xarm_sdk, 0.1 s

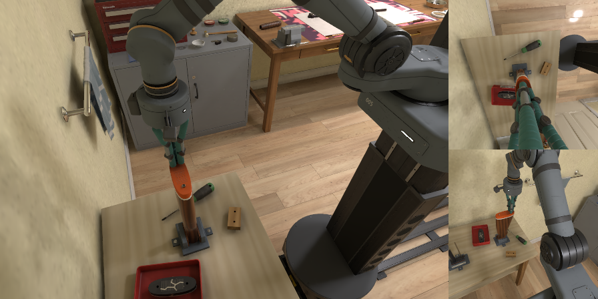R 650 -49 287, 0 0 -100, -75 -66 0, 8. Base. Camera 656 417 777, -19 -68 -71, -96 27 0
arm.set_servo_cartesian([650.4, -48.9, 286.5, -179.9, 0.2, -49.0])
arm.set_gripper_position(53)
base.move(0.0, 0.0, 0.0)

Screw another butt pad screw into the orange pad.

arm.set_servo_cartesian([650.4, -48.9, 286.7, -179.9, 0.2, -77.0])
arm.set_gripper_position(0)
